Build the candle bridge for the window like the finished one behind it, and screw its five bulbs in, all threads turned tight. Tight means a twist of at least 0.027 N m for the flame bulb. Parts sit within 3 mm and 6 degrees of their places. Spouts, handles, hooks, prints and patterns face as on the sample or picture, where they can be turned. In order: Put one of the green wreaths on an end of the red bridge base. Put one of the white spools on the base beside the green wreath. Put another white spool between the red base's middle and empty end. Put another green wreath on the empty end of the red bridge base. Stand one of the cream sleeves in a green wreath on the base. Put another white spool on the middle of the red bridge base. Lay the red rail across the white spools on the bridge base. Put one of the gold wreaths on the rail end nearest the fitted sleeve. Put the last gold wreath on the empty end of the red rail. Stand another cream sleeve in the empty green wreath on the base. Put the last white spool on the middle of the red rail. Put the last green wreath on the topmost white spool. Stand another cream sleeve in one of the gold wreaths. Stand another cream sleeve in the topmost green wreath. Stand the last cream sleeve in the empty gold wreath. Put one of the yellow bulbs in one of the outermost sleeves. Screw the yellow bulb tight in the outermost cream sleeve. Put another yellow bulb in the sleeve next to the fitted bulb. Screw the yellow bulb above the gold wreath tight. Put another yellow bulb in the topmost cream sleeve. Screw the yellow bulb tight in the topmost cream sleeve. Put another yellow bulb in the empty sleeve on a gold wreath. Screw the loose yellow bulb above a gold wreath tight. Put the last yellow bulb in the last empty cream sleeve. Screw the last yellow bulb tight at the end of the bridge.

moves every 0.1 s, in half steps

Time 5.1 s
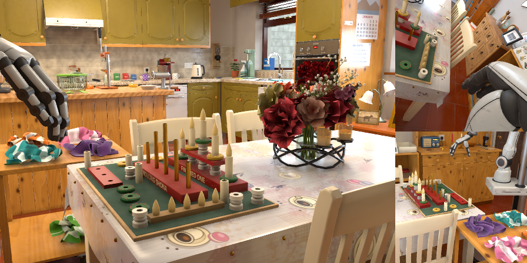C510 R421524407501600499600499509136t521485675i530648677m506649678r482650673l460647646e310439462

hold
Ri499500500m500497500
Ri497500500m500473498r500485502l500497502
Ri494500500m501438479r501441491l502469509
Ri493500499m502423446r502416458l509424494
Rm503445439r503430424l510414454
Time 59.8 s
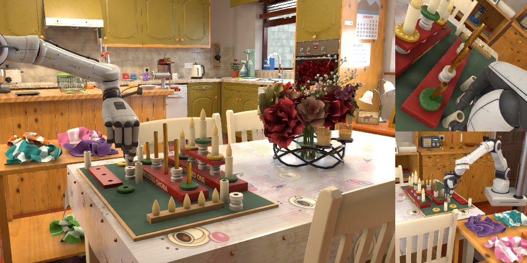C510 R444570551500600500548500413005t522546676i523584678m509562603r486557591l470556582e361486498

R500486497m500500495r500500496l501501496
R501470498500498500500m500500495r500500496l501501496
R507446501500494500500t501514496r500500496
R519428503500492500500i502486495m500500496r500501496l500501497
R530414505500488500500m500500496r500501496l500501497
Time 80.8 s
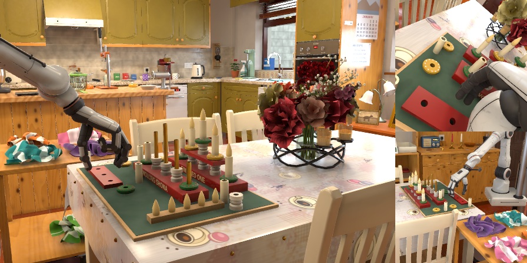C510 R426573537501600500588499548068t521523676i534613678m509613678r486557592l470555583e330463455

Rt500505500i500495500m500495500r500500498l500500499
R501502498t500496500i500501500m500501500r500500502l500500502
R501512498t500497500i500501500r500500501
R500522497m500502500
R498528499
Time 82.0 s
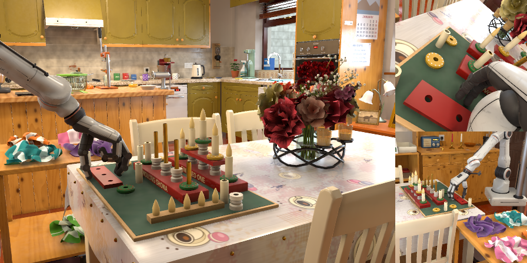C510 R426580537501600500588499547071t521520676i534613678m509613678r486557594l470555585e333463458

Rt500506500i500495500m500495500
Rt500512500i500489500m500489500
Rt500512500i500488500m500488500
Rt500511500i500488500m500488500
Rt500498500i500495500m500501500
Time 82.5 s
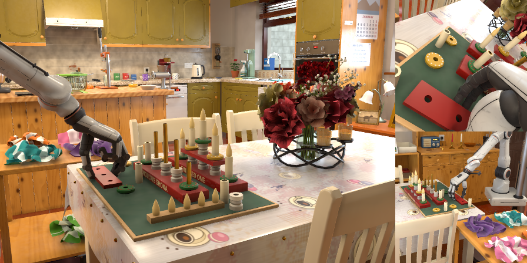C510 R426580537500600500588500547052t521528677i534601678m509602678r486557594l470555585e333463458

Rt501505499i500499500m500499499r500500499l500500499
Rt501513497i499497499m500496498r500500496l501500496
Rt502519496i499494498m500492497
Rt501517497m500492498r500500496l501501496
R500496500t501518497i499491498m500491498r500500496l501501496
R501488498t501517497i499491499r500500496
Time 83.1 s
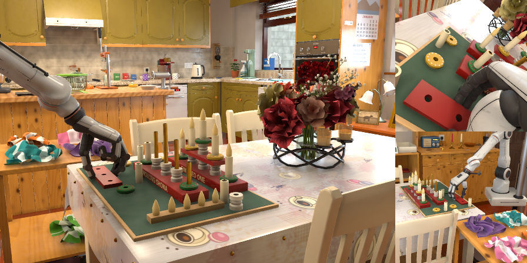C510 R426580537500600500588500547051t521530676i534602678m509602677r486557588l470556580e333463458

R501478498r500501496l501501497
R509460492r500501496l500501497
R523442483
R537430471r499501496l500501497
R547426464
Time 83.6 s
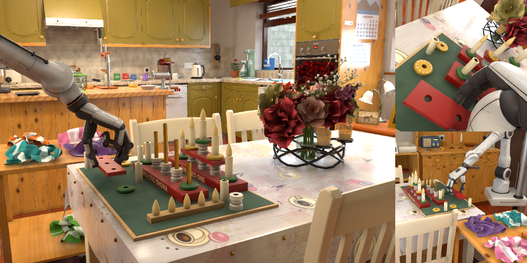C510 R431568534500600500588499547051t521530676i534601678m509602678r486558583l470558575e330463455

R555424460
R556426459r500502498l500501498
R558430457
R559430456
R562432455r499502499
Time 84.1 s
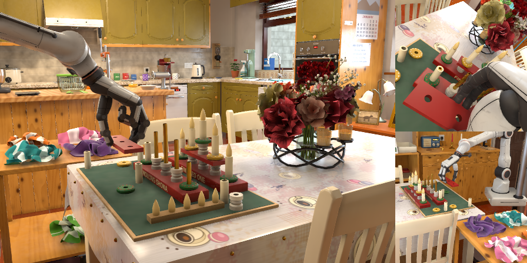C510 R446549522500600500588500547051t521530676i534601678m509602678r486560580l469559572e331463454

R564432455
R564436452
R564440452501500498500
R559450456
R552464460
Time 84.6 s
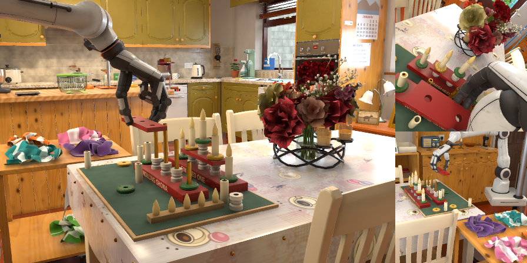C510 R463532510500600501588499547051t521530676i534601678m509602678r485561579l469559572e339464455

R537482471498500499500
R520500483
R508506491
R501504496
hold
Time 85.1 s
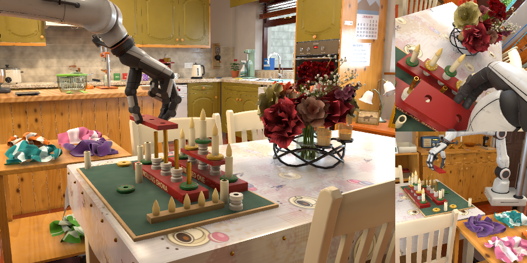C510 R469531506500600500588500548051t521530676i534601678m509602678r485561579l469559572e344465456

hold
hold
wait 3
R497496500
hold
hold
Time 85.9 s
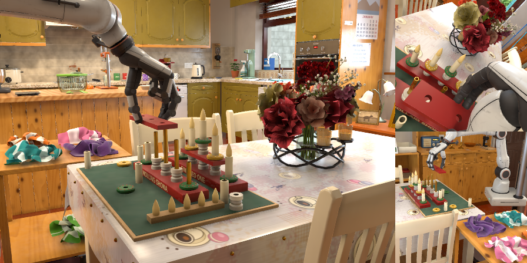C510 R469531506501600500588499547051t521530676i534601678m509602678r485561579l469559572e344465456

hold
R502498510
R507498522
R514500539
R520498551
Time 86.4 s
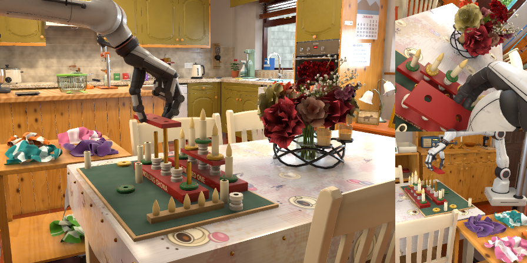C510 R471531511500600500588499547051t521530676i534601678m509602678r485561579l469559572e347466458

R520500554
R517498548
R511498536500500500500
R509498526
R505502515
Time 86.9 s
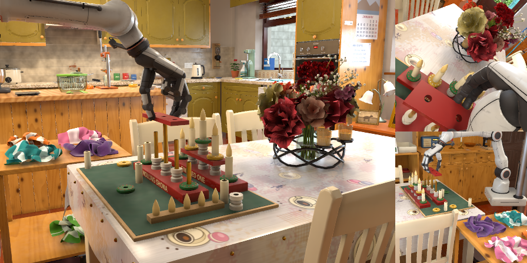C510 R476531523500600499588501547051t521530676i534601678m509602678r485561579l469559572e355469463

R501504508
R499506502
R498508499
R498508496
R497508497
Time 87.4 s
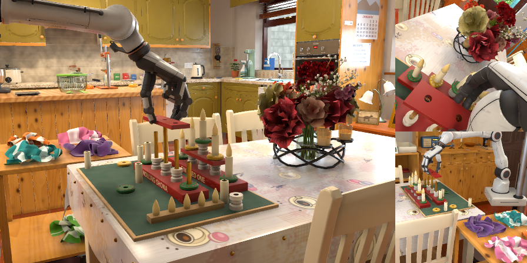C510 R477534524500600500588500547051t521530676i534601678m509602678r485561579l469559572e355469463

hold
hold
hold
R498512499
R498526499
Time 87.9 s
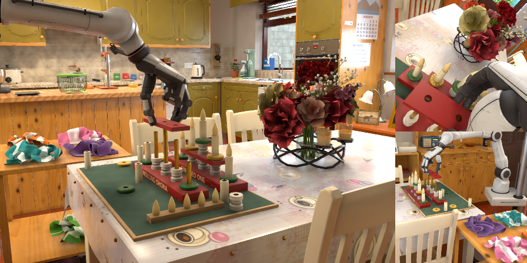C510 R477537524500600500588500547051t521530676i534601678m509602678r485561579l469559572e355469463

R497536497
R498532496
R497524497
R498512499
R497504497
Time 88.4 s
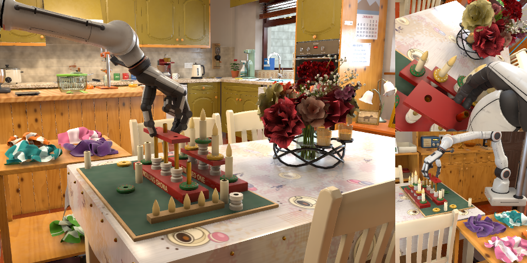C510 R477544524500600500588500548051t521530676i534601678m509602678r485561579l469559572e356469464

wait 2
R498496499
hold
R498504499
R498514499
R497530497
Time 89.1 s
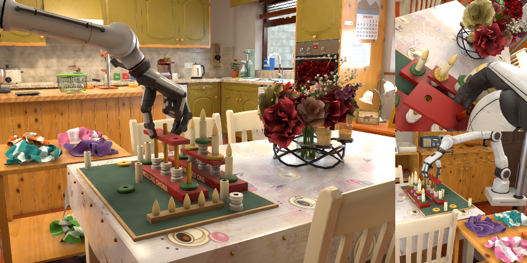C510 R477546524500600500588500547051t521530676i534601678m509602678r485561579l469559572e356470464

R497544497
R497554497
R497556497
R497550497
R497538497
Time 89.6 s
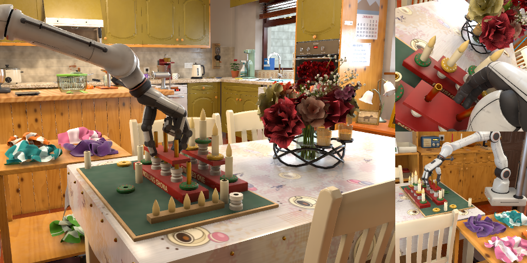C510 R477560524500600500588500548051t521530676i534601678m509602678r485561579l469559572e358471465

R497524497
R497516497
R497508497
hold
hold
Rt500513498i499493498m499493498
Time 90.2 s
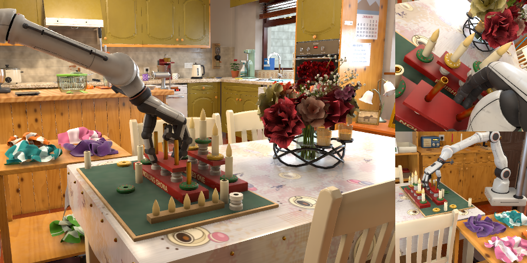C510 R477564524500600500588500548051t521529676i534602678m509602678r485561579l469559572e359471465

Rt500504500i500498500m500498500
Rt500499500i500501500m500501500
Rt500499500i500501500
Rt500498500i500502500m500502500
Rt500498500i500502500m500502500
Rt500495500i500507500m500506500r500499502l500499502
Rt500494500i500508500m500508500
Rm500506500r500497509l501497507
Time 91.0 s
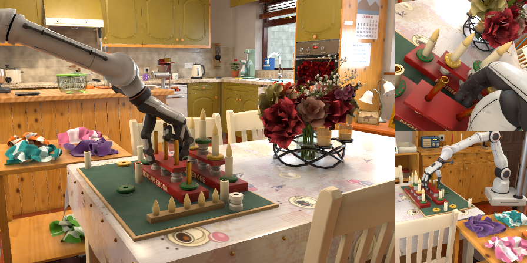C510 R477564524500600500588500548067t521523677i534611678m509611678r486560581l468558574e359471465

Rr500498506l501498505
Rl501498508
Rr500500503
Rl501499505
Rr500500503
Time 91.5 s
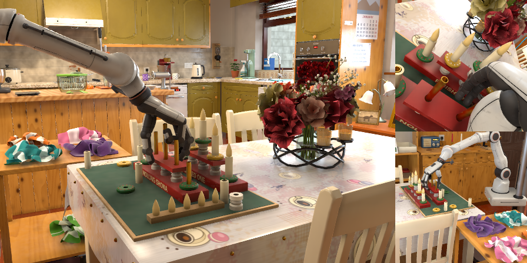C510 R477564524500600500588500548070t521521677i534612678m509612678r486558589l469555583e359471465

R498494499r500500503
R498486499r500500503
R498472499r500500503
R498452499r500499502
R497434500501502498500
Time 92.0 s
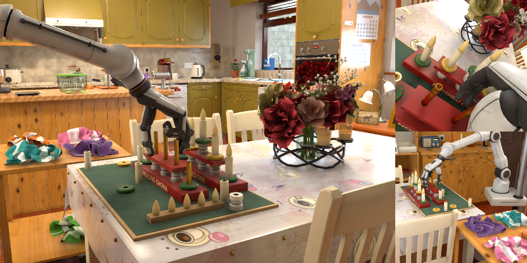C510 R477557524500600500588500547070t521521677i534612678m509612678r486557594l470555584e358470464

R491426508503506500500
R483428517502508501500
R475444523502510501500
R471466528503512500500
R478488523503510500500
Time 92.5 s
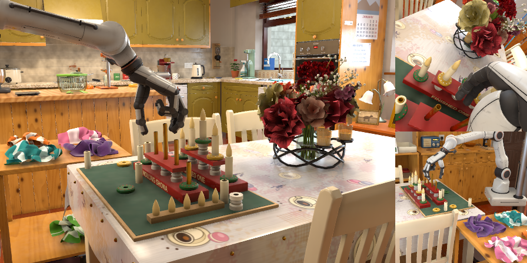C510 R472543530500600502592499540070t521521677i534612678m509612678r486557594l470555584e352468464

R488502511502506501500
R494506500
hold
R498498499
R498498499
hold
Rt500496501i498505501m499493497
